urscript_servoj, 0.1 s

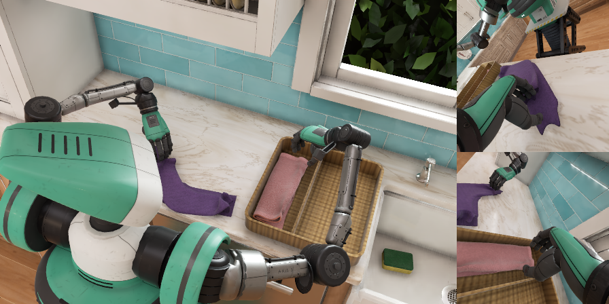R joints 63 53 -26 81 96 -87 -43, 562 -299 1064, 9 15 -99, 48 86 17, 44, tips 15 17 124, 21 77 125, 4 76 126, -12 77 121, -27 78 109. L joints 102 39 -106 70 138 -91 -108, 491 174 944, -5 -6 -100, 69 72 -7, 45, tips 15 -17 124, 21 -76 125, 4 -76 125, -13 -77 122, -27 -78 109. Torso joints 253. Base. Camera -384 -431 2030, 65 25 -72, 39 -92 2
servoj([1.1033, 0.9182, -0.4612, 1.4074, 1.6730, -1.5103, -0.7533]) # right
rq_move(137) # right
set_thumb([0.015, 0.017, 0.124]) # right
set_index([0.021, 0.077, 0.125]) # right
set_middle([0.004, 0.076, 0.126]) # right
set_ring([-0.012, 0.077, 0.121]) # right
set_little([-0.027, 0.078, 0.109]) # right
servoj([1.7799, 0.6798, -1.8519, 1.2160, 2.4114, -1.5961, -1.8825]) # left
rq_move(137) # left
set_thumb([0.015, -0.017, 0.124]) # left
set_index([0.021, -0.076, 0.125]) # left
set_middle([0.004, -0.076, 0.125]) # left
set_ring([-0.013, -0.077, 0.122]) # left
set_little([-0.027, -0.078, 0.109]) # left
set_torso([0.253])
set_base([0.000, 0.000, 0.0000])

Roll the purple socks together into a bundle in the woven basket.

set_middle([0.004, 0.077, 0.125]) # right
set_little([-0.027, 0.079, 0.109]) # right
servoj([1.7774, 0.6888, -1.8527, 1.2262, 2.4077, -1.5911, -1.8832]) # left
rq_move(136) # left
set_little([-0.027, -0.079, 0.109]) # left
set_base([0.000, 0.000, 0.0004])
